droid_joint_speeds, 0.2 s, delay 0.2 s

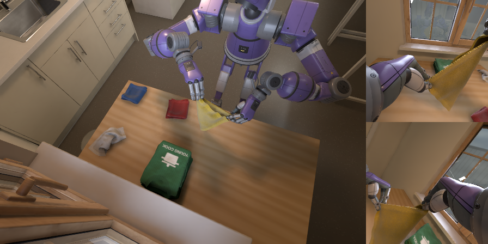R joints 91 49 -38 122 68 -63 22, 519 -77 1192, 37 34 -86, 64 58 51, 0, tips 15 42 125, 22 52 126, 3 51 126, -13 47 122. L joints 81 52 -58 135 35 -70 103, 488 56 1047, 22 -62 -76, -97 -24 -8, 0, tips 15 -40 124, 22 -50 126, 4 -46 125, -12 -47 122. Torso joints 441. Base. Camera 908 73 1816, -37 -24 -90, -39 92 -8

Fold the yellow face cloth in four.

[0.03, -0.02, -0.07, 0.02, 0.20, -0.15, -0.15, 1.00, 0.000, 0.000, 0.000, 0.000, 0.000, 0.000, 0.000, 0.000, 0.000, 0.000, 0.000, 0.000, 0.29, 0.21, 0.08, 0.06, 0.43, -0.19, -0.49, 1.00, 0.000, 0.000, 0.000, 0.000, 0.000, 0.000, 0.000, 0.000, 0.000, 0.000, 0.000, 0.000, 0.000, 0.000, 0.000, 0.00]
